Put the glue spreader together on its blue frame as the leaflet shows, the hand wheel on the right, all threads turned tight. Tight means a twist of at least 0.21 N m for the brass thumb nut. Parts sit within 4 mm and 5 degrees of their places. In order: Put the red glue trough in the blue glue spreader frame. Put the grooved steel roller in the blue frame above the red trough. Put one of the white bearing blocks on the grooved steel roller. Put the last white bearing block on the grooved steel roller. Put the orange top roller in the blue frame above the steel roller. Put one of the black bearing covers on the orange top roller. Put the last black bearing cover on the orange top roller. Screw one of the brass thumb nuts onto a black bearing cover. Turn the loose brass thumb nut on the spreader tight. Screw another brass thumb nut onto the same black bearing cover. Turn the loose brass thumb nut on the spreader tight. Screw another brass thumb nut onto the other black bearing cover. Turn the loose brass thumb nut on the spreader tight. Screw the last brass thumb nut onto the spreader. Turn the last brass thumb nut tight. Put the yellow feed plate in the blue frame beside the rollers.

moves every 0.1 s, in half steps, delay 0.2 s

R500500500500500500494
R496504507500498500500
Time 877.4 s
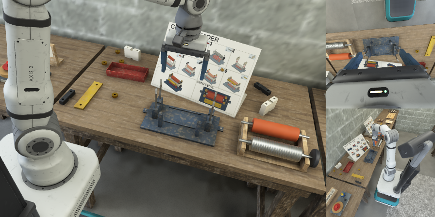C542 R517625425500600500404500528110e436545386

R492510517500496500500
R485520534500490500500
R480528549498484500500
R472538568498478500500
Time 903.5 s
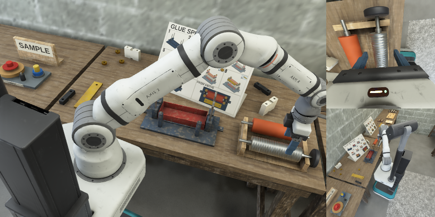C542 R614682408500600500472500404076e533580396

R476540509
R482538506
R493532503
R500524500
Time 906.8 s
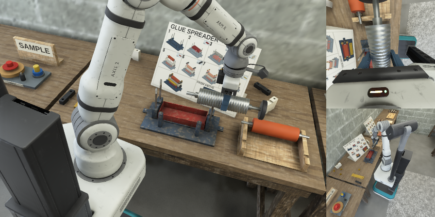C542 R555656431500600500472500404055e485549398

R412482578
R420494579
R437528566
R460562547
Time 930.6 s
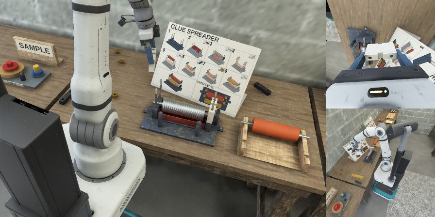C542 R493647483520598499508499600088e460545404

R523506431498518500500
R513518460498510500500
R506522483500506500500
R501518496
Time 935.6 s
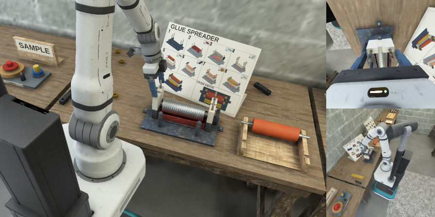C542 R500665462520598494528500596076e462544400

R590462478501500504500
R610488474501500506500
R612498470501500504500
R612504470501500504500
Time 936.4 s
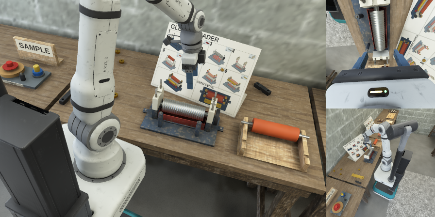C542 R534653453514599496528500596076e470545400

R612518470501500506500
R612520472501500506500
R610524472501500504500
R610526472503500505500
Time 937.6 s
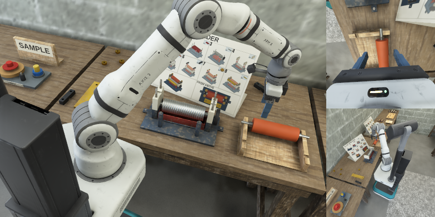C542 R600670437500600499528501596076e521571408

R509536498500500500500
R502520500
R500512502
hold
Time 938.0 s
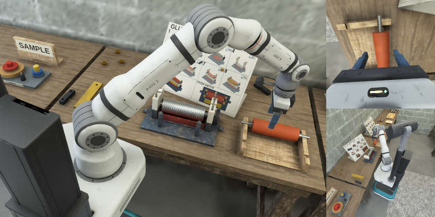C542 R607680435500600500528500596076e528579409

hold
hold
R513512497
R526526495
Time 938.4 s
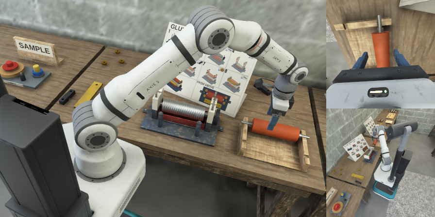C542 R607682436500600500528500596076e529580409

R536540495
R536542495
R523538497
R509534498
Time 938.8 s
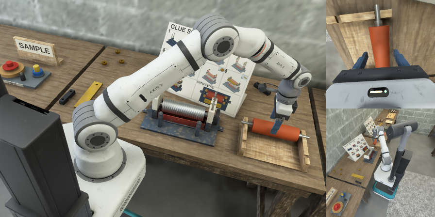C542 R612687435500600500528501596076e533584410

R500524500
R498514500
R500506500
hold
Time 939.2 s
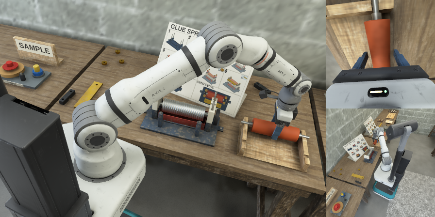C542 R614694435500600500528500596076e536590410

hold
R500498500502500500469
hold
hold
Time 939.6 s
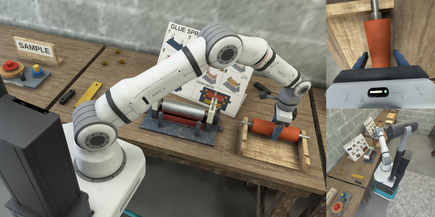C542 R614694435500600500528500596076e537590410

hold
hold
hold
hold
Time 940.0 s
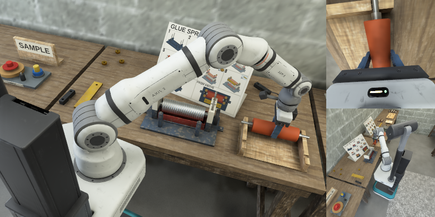C542 R614694435500600501528500596055e537590410

hold
R500486500
R500470500
R500442500
R496422501
R481402504
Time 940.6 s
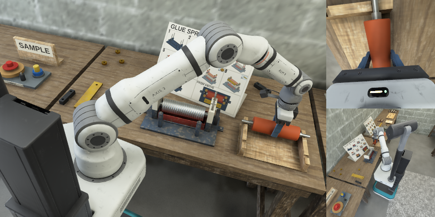C542 R614691435499600500528500596055e536589410

R461394508
R438400514
R423416517
R412430520
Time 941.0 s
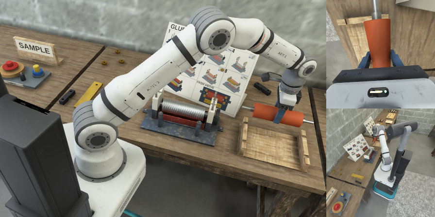C542 R609672436500600500528500596055e529579408

R404438521
R397448521
R395456523
R395462525
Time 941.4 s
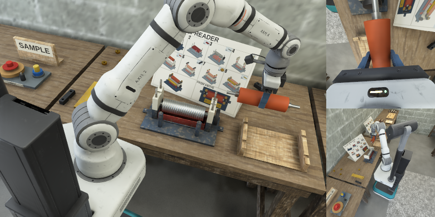C542 R591659440500600500528500596055e514565407

R393466524
R391472524
R391478524
R390486526
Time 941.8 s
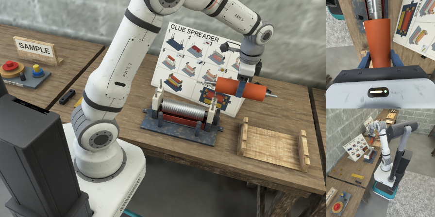C542 R569653445500600500528500596055e497554406

R388492526
R388502526
R393516524
R403538523
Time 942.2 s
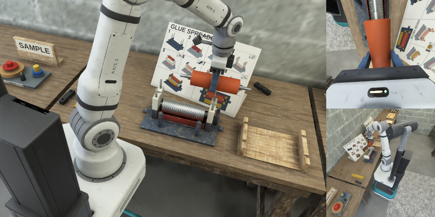C542 R547651450500600500528500596055e481548403

R419558518
R447566511
R473562504
R491548502
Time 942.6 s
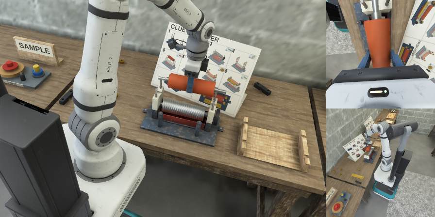C542 R528660454500600500528500596055e474546402

R498532500498500500500
R500516500
R498506500
R498500500
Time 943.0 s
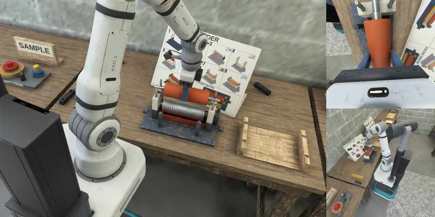C542 R526670454500600500528500596055e477548406

hold
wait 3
R500498500
R500502500502500502500
R500506500
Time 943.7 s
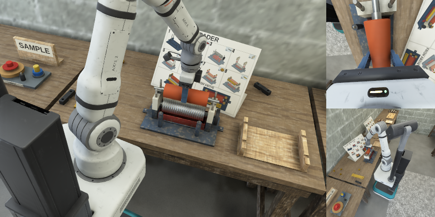C542 R526671454500600499528500596055e478548407

R500508500
R498508500
R498508500
R500506500
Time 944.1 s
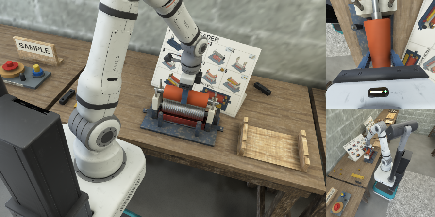C542 R526673454499600500528500596055e479549408

R500504500
R500500500
R500500498
hold
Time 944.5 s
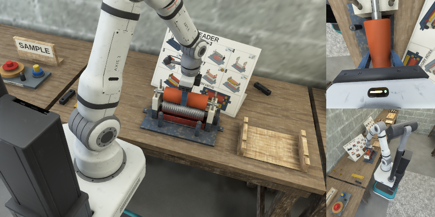C542 R526675454499600500528500596055e481549409

hold
R498496500
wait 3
R500500500500500500513
hold
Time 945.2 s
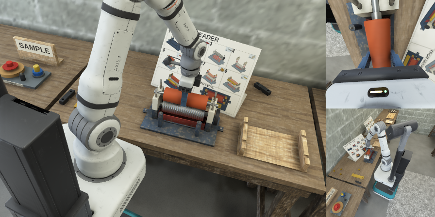C542 R526676454499600500528500596055e481550409

hold
hold
hold
hold
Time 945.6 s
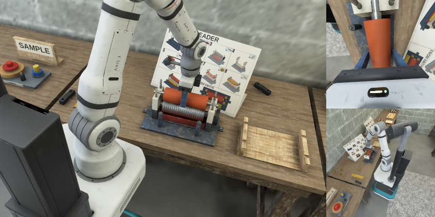C542 R526676454499600500528500596068e481550410

R500486500
R498470500500500500540
R498446500500500500540
R489430502500500500540
R455434509502500502500
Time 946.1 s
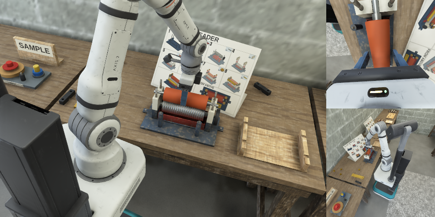C542 R526672454499600500528500596074e479549408

R417448517501502504500
R393468523501502504500
R386480525501502504500
R384488525501502506500
